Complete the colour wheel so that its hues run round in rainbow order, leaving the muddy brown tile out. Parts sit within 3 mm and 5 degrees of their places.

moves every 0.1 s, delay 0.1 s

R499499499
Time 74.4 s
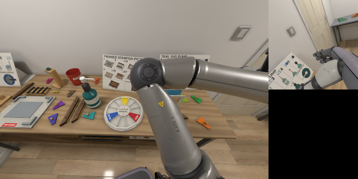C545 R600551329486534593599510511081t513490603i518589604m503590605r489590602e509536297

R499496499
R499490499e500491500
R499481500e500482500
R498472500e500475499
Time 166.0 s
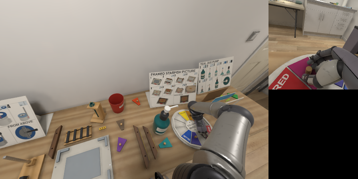C545 R621665311557581485476499403021t512522604i520556605m506556606r492533554e590578292

R496468503500498500500
R493458509500495500500e515488479
R485452522500488499500e510488485
R477451534500482499500
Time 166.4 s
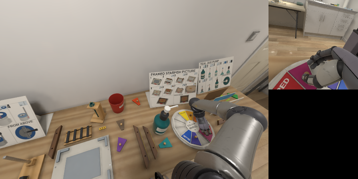C545 R620655312557581486478499402021t512522604i520556605m506556606r492534555e594574286

R469456543500476499500
R464462548500473498500
R461470548500470498500
R458475547501469497500
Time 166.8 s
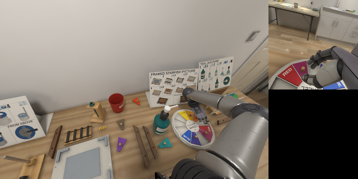C545 R611639327559580502504500400021t512522604i520556605m506556606r492534555e593568288

R456480545501469497500
R454484542502469497500
R453488539501469498500
R452491536501469498500
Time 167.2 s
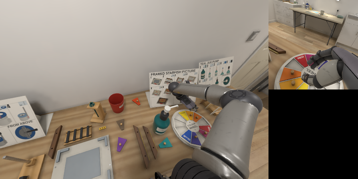C545 R596632344557578525541500409021t512522604i520556605m506556606r492534555e584561296

R451493532501469499500
R450495529502469499500
R448496526502469500500
R446498524501468500500
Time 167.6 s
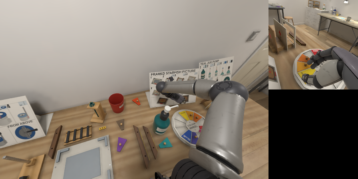C545 R579629357545577546572499431021t512522604i520556605m506556606r492534555e575557301

R444501522500468500500
R442504519500467500500
R440506516500467501500
R438508513499468501500e482501509
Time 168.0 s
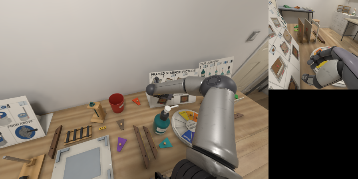C545 R558630366524576560593499464021t512522604i520556605m506556606r492534555e567554305

R438511510499468501500e480503510
R438515507498469501500e479505510
R438519504499470500500
R440524501499471500500
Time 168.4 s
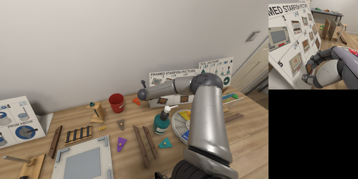C545 R536634370498577563600500503021t512522604i520556605m506556606r492534555e560555309

R443532499500473501500
R449538498501477501500
R463539497501484501500
R478535497501490500500
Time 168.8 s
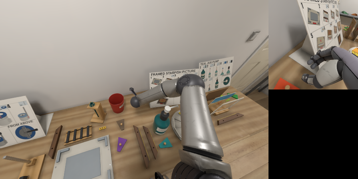C545 R515645370478578559594500535021t512522604i520556605m506556606r492534555e550560313

R491523498500495500500
hold
hold
hold
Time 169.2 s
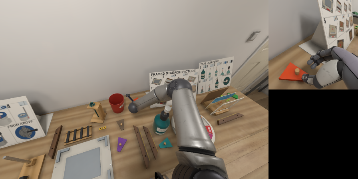C545 R509655370472578557590500544021t512522604i520556605m506556606r492534555e545566315

R499503509t500498500i500503500m500502499
R497507519
R496513525
R497516524
